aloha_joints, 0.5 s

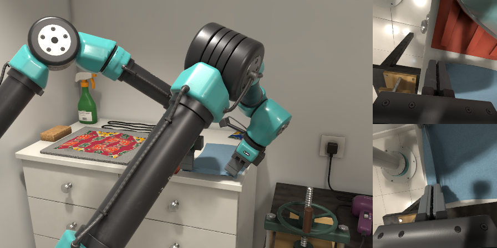R joints -2 37 87 14 63 -106, 635 -207 39, -11 53 -84, 98 21 0, 2. L joints -34 47 92 -21 55 153, 605 -72 31, 0 0 -100, 97 25 0, 2. Camera -234 -588 485, 81 50 -31, 52 -85 -1
[-0.600, 0.822, 1.599, -0.358, 0.958, 2.671, 0.02, -0.039, 0.642, 1.521, 0.240, 1.097, -1.844, 0.02]

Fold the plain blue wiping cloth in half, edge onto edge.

[-0.675, 0.713, 1.606, -0.319, 1.077, 2.658, 0.01, -0.073, 0.500, 1.563, 0.234, 1.189, -1.789, 0.00]
